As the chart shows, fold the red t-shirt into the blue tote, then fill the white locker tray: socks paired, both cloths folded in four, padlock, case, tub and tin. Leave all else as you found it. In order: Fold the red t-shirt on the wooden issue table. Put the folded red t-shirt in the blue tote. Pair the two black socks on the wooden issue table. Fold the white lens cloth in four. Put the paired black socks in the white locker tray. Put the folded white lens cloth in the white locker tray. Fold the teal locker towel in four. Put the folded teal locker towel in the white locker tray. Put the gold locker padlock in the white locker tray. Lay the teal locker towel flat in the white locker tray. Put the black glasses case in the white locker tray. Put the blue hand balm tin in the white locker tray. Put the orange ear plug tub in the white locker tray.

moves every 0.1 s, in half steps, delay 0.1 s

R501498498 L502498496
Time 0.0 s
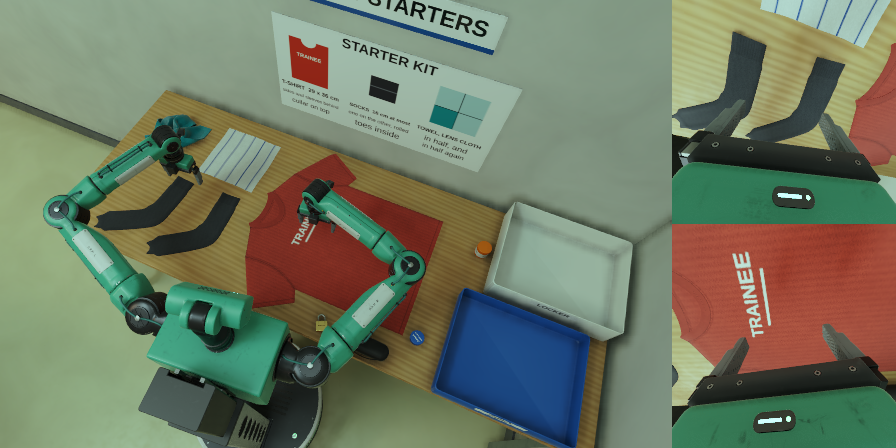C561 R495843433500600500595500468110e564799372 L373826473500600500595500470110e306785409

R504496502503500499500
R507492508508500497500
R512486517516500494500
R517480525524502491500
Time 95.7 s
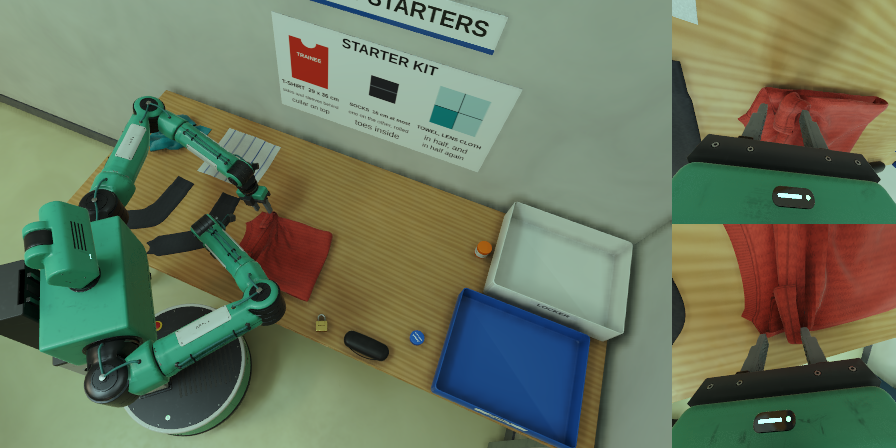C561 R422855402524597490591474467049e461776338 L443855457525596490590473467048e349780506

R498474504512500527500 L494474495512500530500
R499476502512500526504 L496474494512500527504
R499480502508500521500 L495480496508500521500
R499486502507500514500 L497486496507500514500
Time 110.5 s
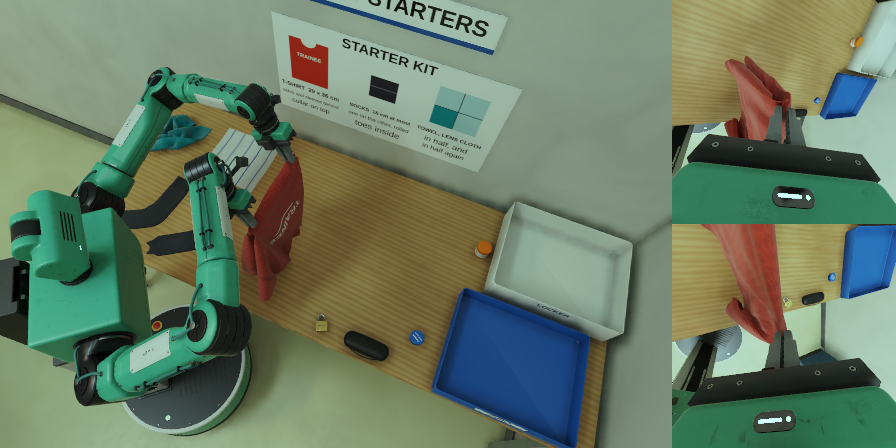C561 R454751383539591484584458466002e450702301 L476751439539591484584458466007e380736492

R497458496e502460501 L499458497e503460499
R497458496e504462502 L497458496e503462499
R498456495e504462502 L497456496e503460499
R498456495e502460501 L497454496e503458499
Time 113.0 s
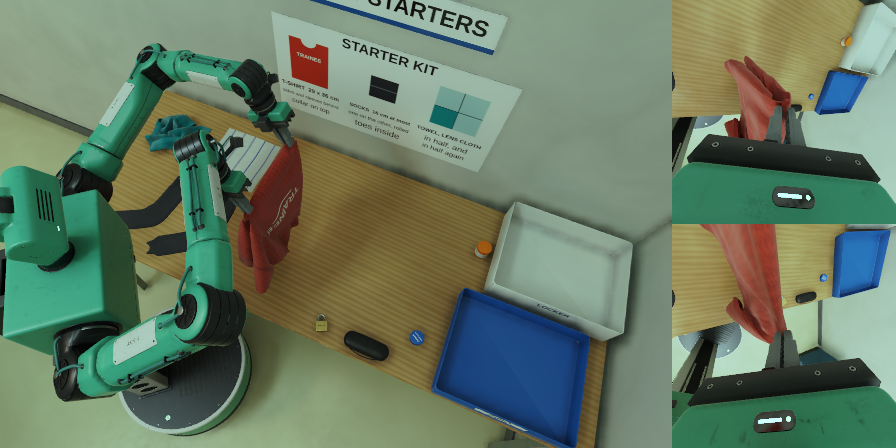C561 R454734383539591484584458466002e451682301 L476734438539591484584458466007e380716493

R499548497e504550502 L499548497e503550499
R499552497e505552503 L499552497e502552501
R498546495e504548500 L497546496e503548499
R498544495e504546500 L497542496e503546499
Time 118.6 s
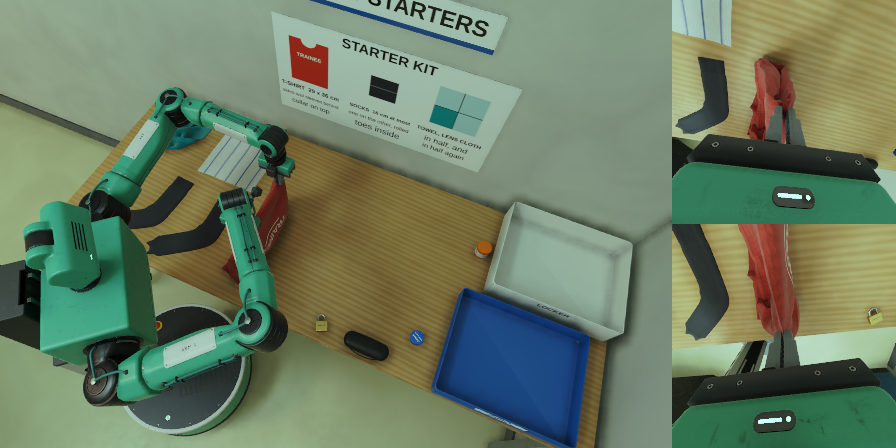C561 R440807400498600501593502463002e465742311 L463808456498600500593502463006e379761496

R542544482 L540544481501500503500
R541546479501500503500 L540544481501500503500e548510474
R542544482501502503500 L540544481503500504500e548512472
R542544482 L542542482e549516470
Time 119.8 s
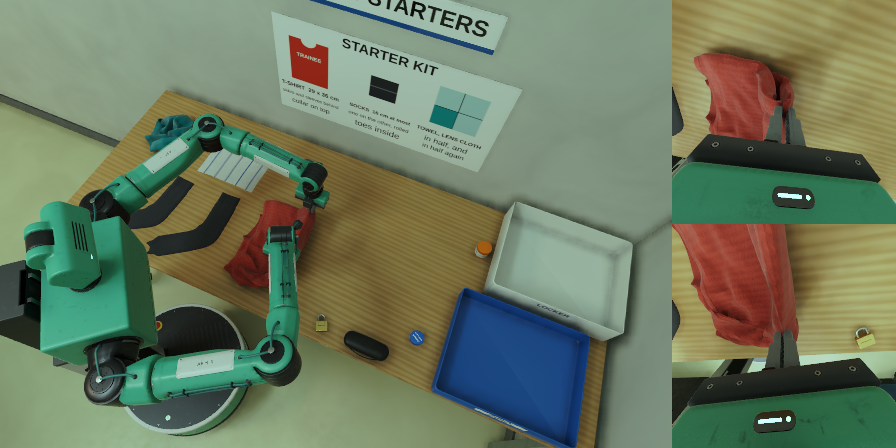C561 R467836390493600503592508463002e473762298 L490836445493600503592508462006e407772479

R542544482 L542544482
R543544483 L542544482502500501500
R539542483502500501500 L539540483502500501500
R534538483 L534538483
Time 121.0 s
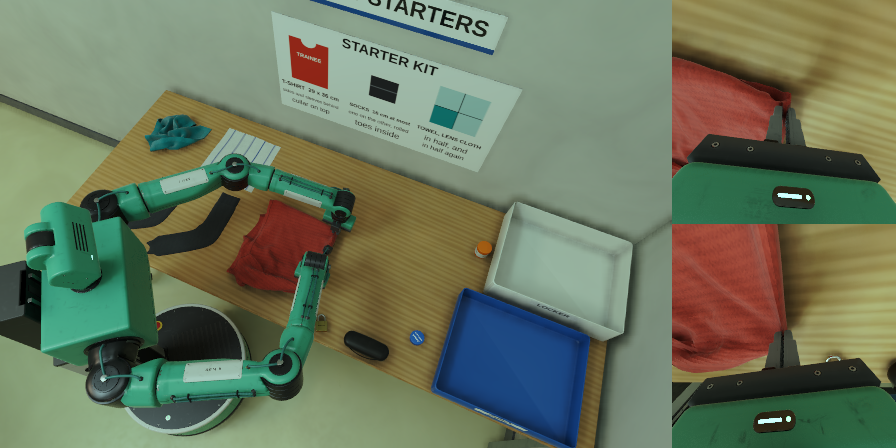C561 R489861380490599504592511463002e474777293 L512861436491600504592510463006e427787450

R508508497 L506506496
R501502498
hold
hold
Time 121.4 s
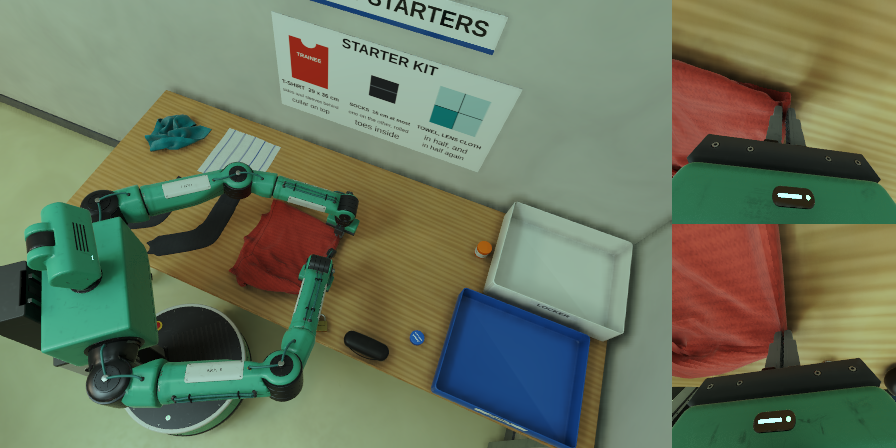C561 R492863379490599504592510463002e474779292 L515863435491600504592510463006e428789446

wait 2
R497498501 L497498501
R499498502 L496498503
R499498502
hold
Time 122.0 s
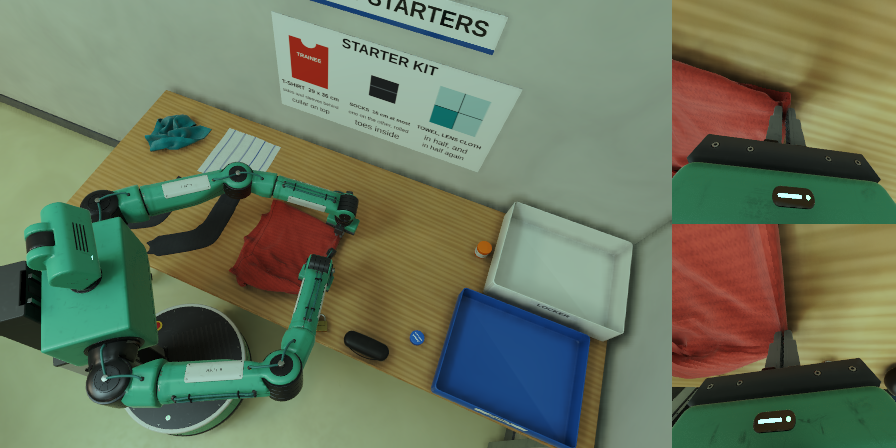C561 R492863380490599504592510463002e474779293 L515863436491600504592510463006e428789446

hold
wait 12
R498498499500502500511 L498498499502500501506
hold
R498498499500500500500 L496498498500500500500
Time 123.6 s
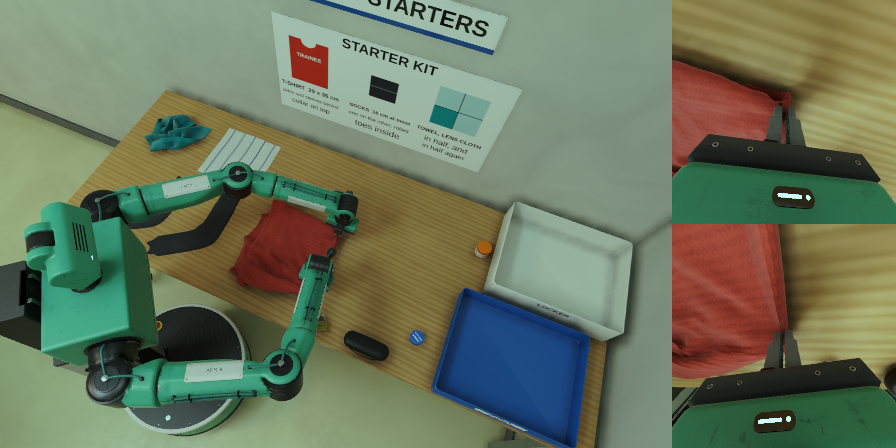C561 R492863380490599504592510463013e474779293 L515863436491599504592510463009e429789445

hold
R496498500500500500513 L496496500500500500513
hold
R498498499
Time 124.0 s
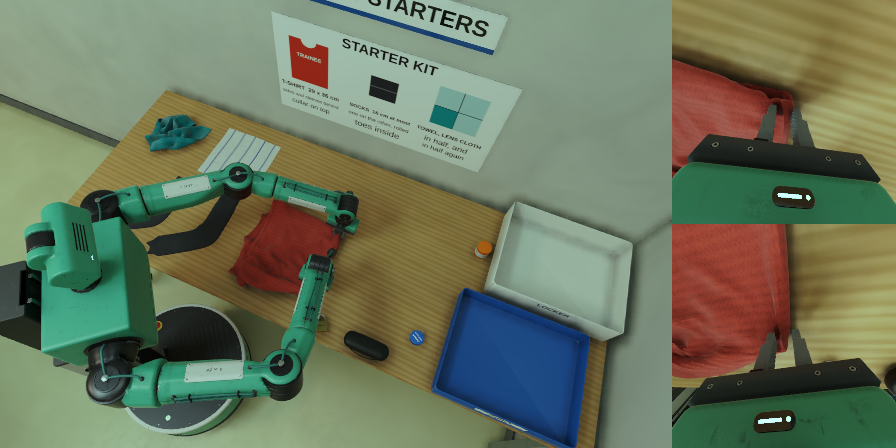C561 R492863380490599504592510462026e474779293 L515863436491599504592510463026e429789445

hold
hold
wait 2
R498490499 L496490498
R501480498 L499480497499500497500
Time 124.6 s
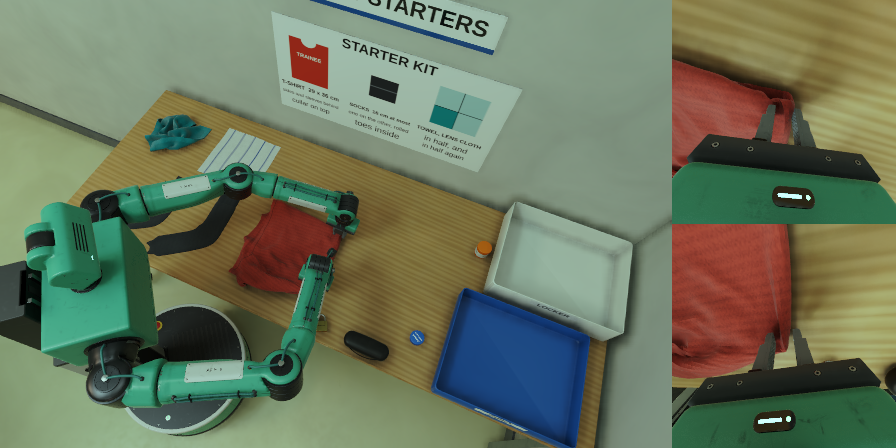C561 R492863380490599504592511462026e474779293 L515863436490599504592510463026e429789445

R504468497499500497500 L501468498
R502460496498500495500 L501458498498500495503
R496454500498500495500 L493454501498500495500
R482454505498500495507 L480454506498500495505
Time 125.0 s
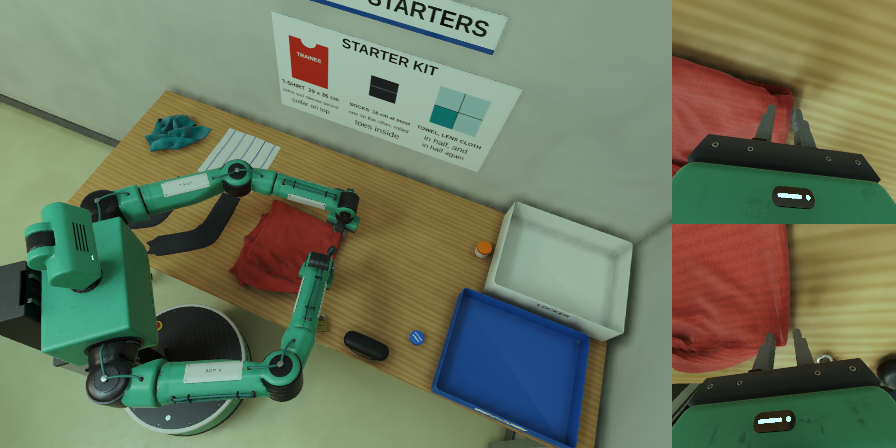C561 R493858379492600503592509462026e474776292 L516858435492600504592508463029e428786447

R462456515498500495500 L463456514498500495500
R446456521497500492509 L446458521496500494505e455470578
R435460525496500494500e498484514 L435460527496500494500e445470585
R431462525498500495500e495464531 L429462529496500494503e442476581
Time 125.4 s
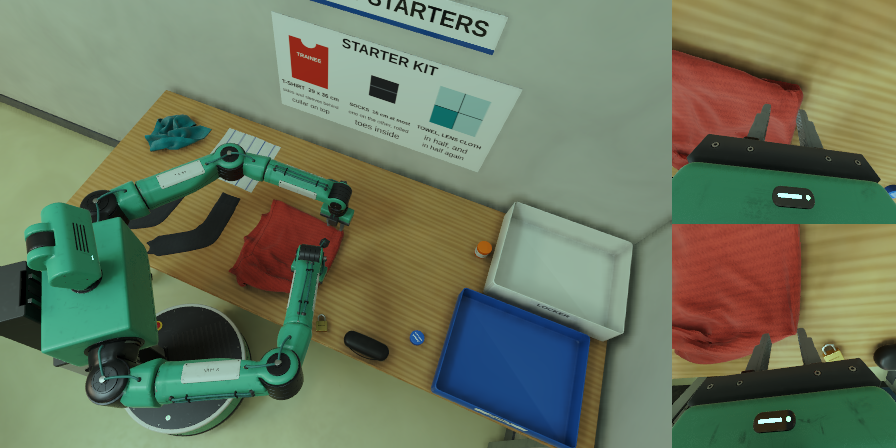C561 R486849382496600502592504462039e474770293 L509849438497600502593504462039e421780461

R426472527497500496500e493466534 L426470532e439484573
R422476530499500497504e493474539 L422478534498500499500e437488568
R419484531 L420486540e433492564
R419486531 L419488542500500500504e430492560
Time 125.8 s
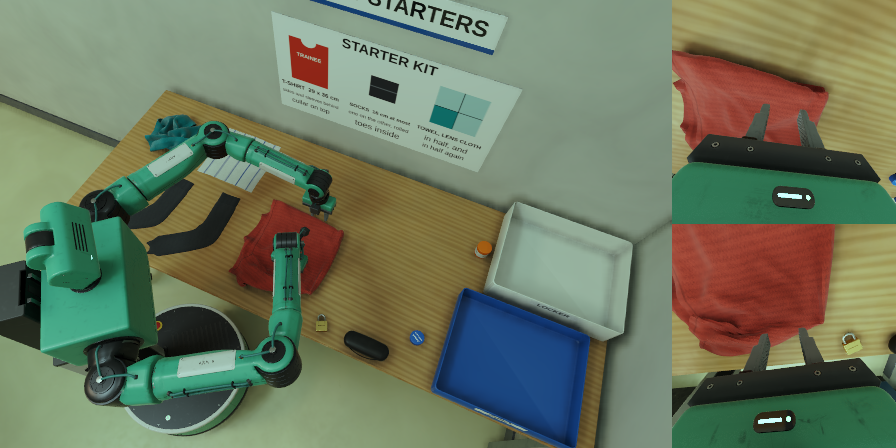C561 R471843388500600500593500462043e473763299 L494843445500600501593500462042e407775478

R418490530 L417490541e427494557
R416490529500498500504 L415490540e431494549
R417488532 L415488540
R418490530 L415488540499500502503
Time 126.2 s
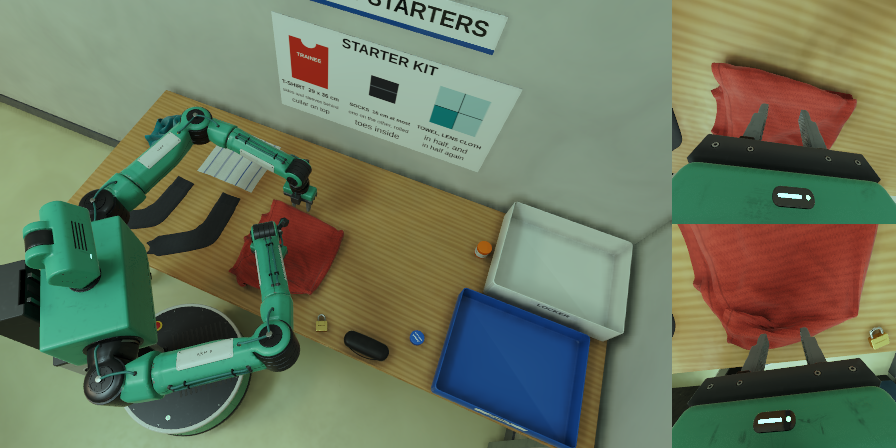C561 R455841395500600500593500462047e471760308 L478841454501600501593499462046e392773491

R419486531 L418486539
R423490528499500502503 L423490537
R437492521e485492542 L438492529
R457494513 L458494518
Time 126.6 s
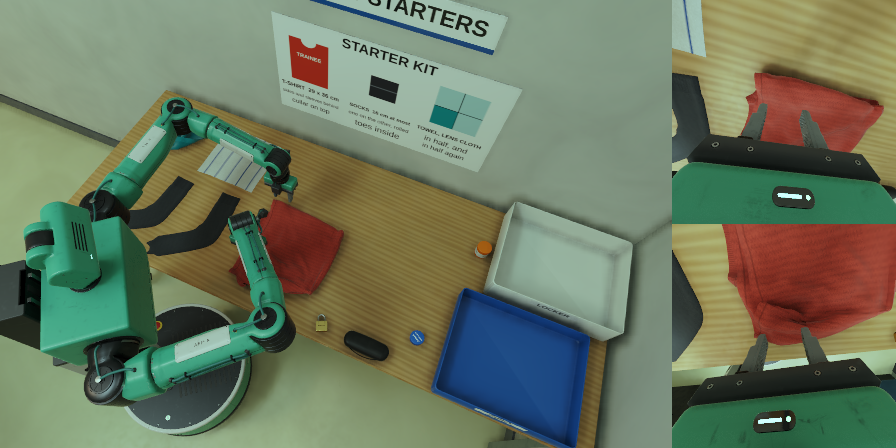C561 R439839402500600500593499463050e468759318 L461839463501600500593499462049e375773500

R478496505 L480494506
hold
hold
hold
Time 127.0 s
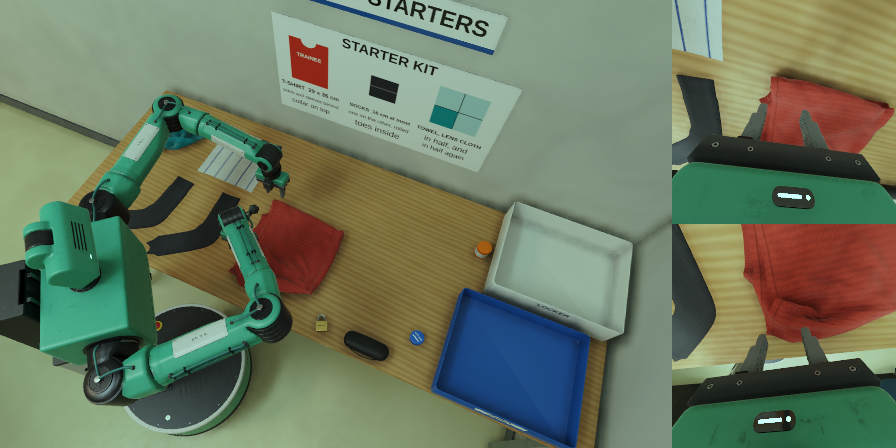C561 R433838404500600500593500463050e466758322 L455838466500600500593500462049e369773502

hold
hold
hold
R498498495
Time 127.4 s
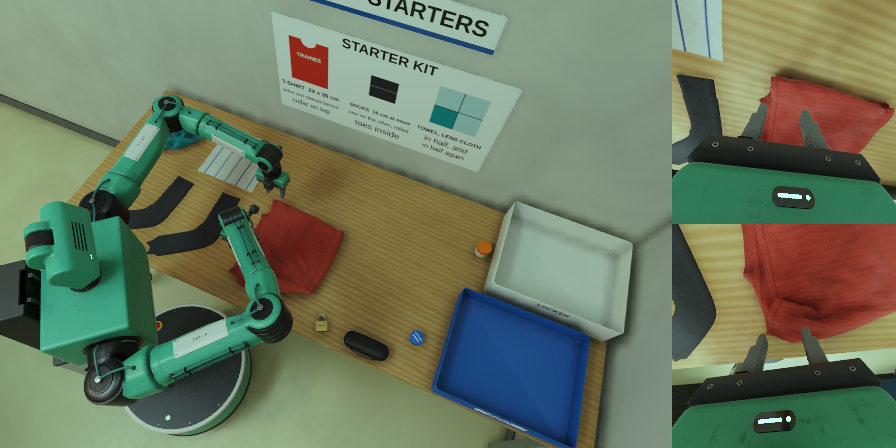C561 R433838404500600500593500463050e466758322 L455838466500600500593500462049e369773502

hold
hold
hold
R495508496502500501497 L498508499
R492522494 L497522501500500500495
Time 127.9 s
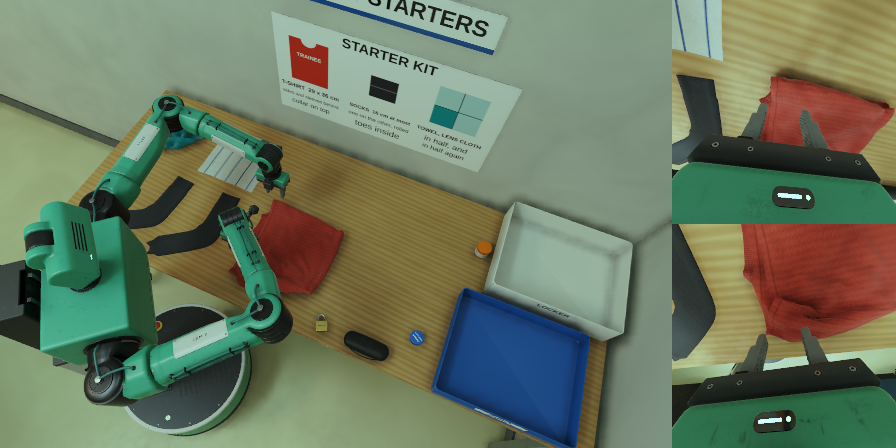C561 R433838404500600500593500463050e466758322 L455838466500600500593500462049e369773502

R485542489500502500495 L498542504
R480558486500500500492 L498554504500498500494e507518499
R477566483500500500500 L497564505e510518498
R477566483500500500496 L498564504500500500496
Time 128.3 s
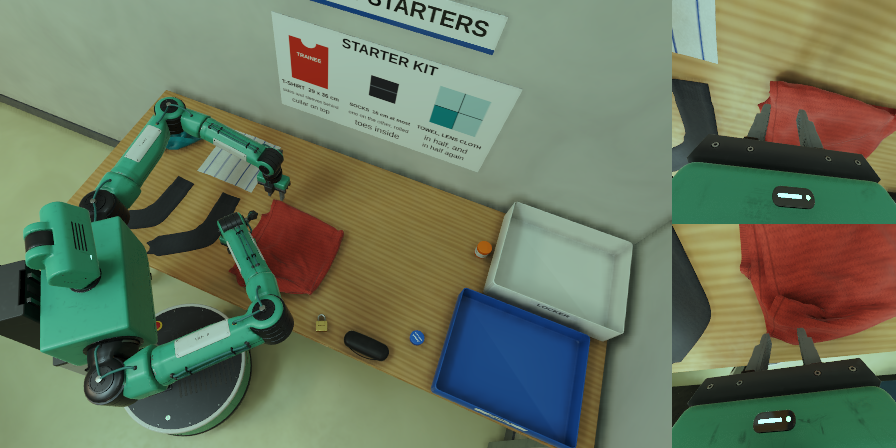C561 R430846402500600500593500462039e467762323 L455846467500600500593500463039e370776502

R479564484 L498562504
R482558487 L498556504
R487546490 L496544503
R492534494 L498532499
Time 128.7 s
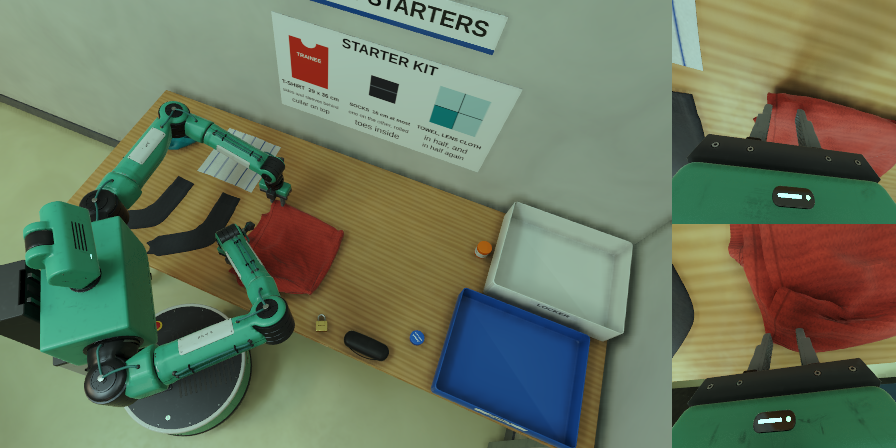C561 R426860400500600500593500462035e467770325 L455860468500600500593500463035e371781501

R495524496e496510509 L499522497501500498497
R497522496e497510507 L499520497e509508495
R499518497 L498518499e508502497
R498516499501500498497 L499516497
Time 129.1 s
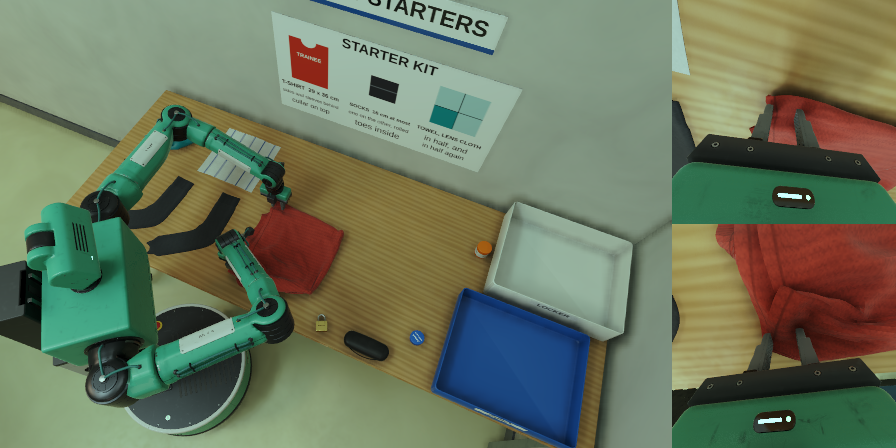C561 R425867399500600500593500463035e467773326 L455866468500600500593500462032e371784501

R499518497501500498509 L497516496
R500508500 L498506499
L498508499500500500503
L498506499499500502503
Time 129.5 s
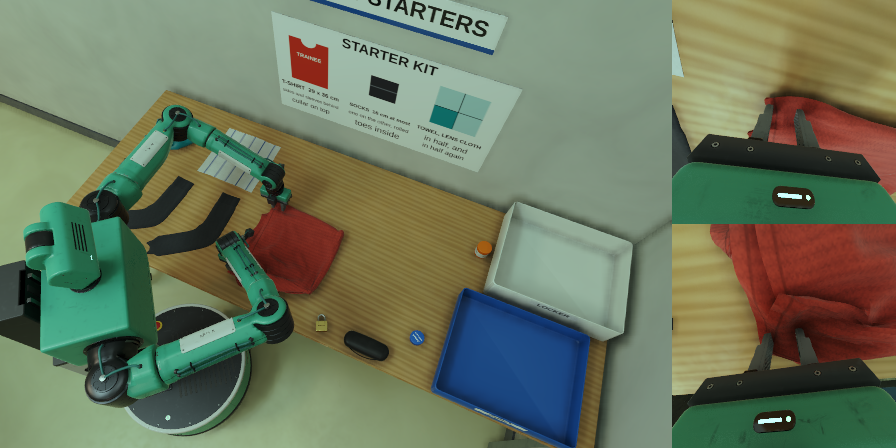C561 R425869399501600500593500463034e467776327 L455869468501600500593499463032e372784501

L498506499499500502503
L498506499501500503503
L496506498502500501503
hold
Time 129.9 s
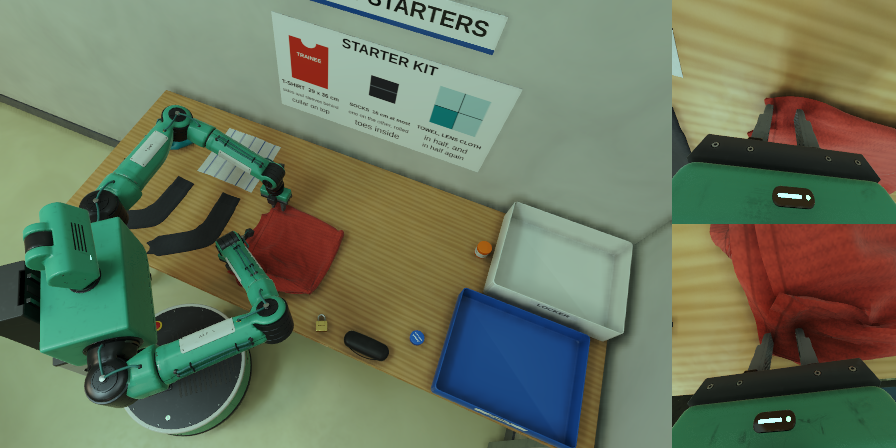C561 R425870399501600500593499463034e467776327 L455869468501600499593499463034e372784501

L499506497500500500497
hold
hold
L496506498501500503500
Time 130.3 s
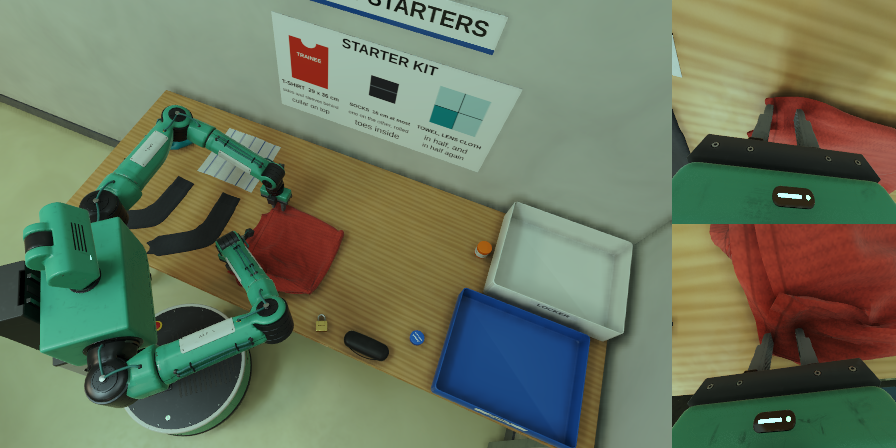C561 R425870399501600500593499463034e467776327 L455869468501600499593499463032e372784501

hold
hold
L496506498502500501503
hold
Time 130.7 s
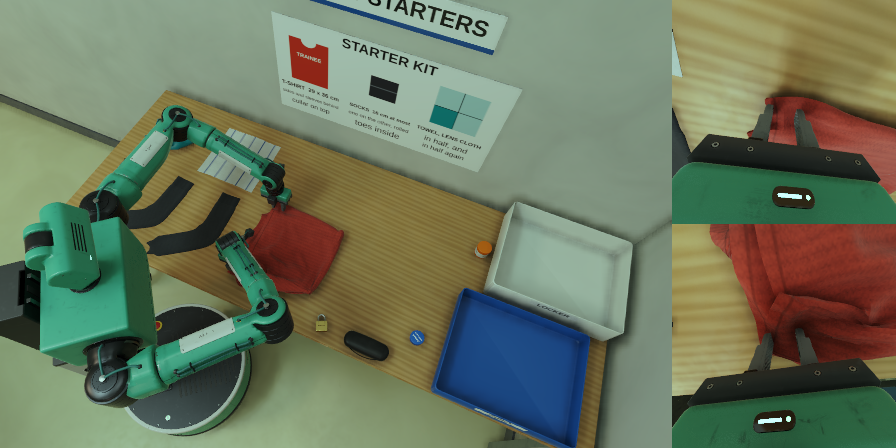C561 R425870399501600500593499463034e467776327 L455869468501600500593499463034e372784501

hold
L498506499499500502497
hold
hold
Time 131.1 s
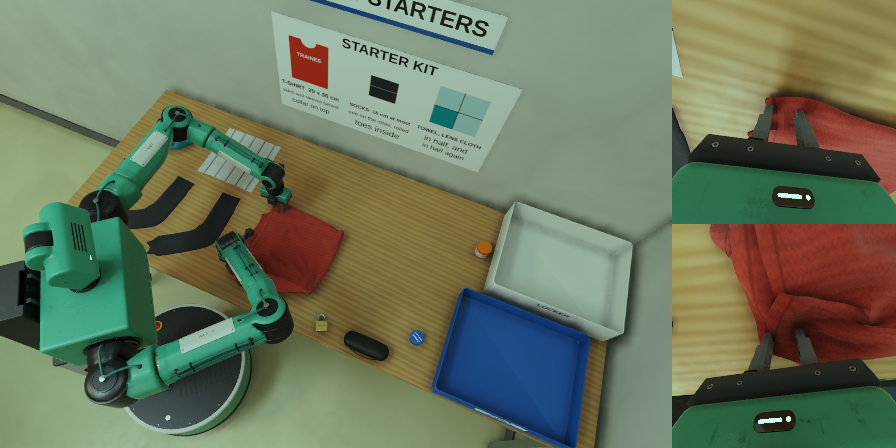C561 R425870399501600500593499463034e467776327 L455869468501600499593499463032e372784501

L496506498
hold
hold
L496506498501500503503
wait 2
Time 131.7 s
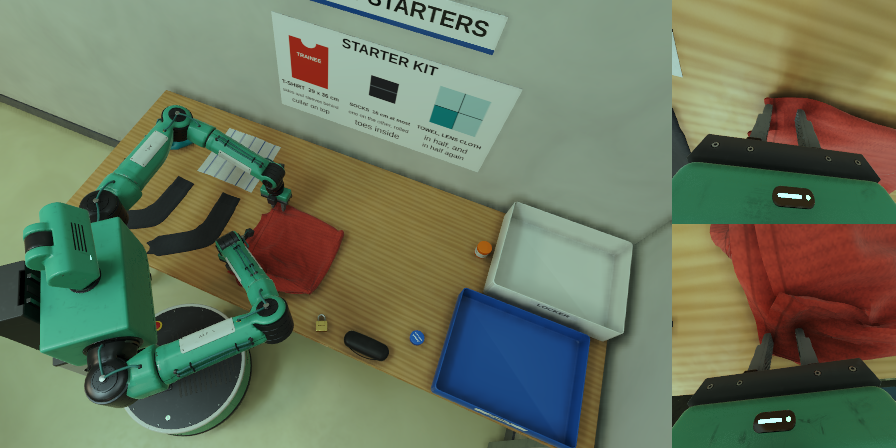C561 R425870399501600500593499463034e467776327 L455869468501600499593499463034e372784501

L496506498502500501497
hold
R502502496501500503492 L499506497502500501495
R504502497
R504502497500500500493 L502504496501500503492
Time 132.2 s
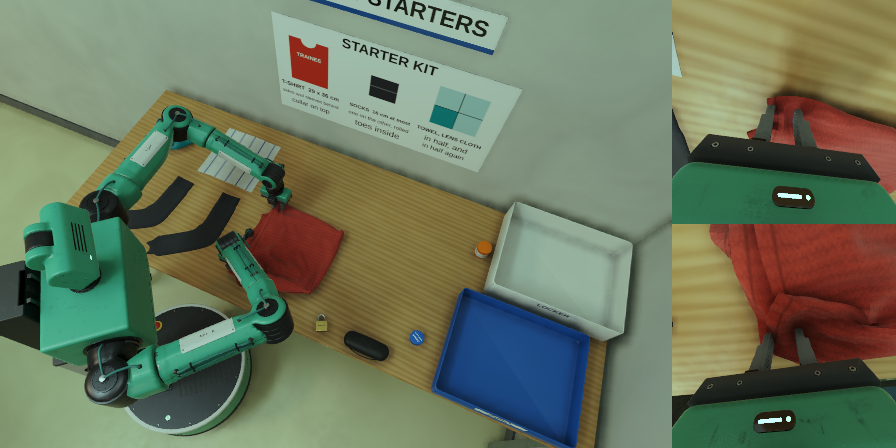C561 R426870399500600500593500463026e467776326 L455869468501600500593499463027e372784501

R504502495 L502504496
R504502495500500500493 L502506496499500502493
R504502495 L502504496
R504502495500500500495 L503504495502500501495
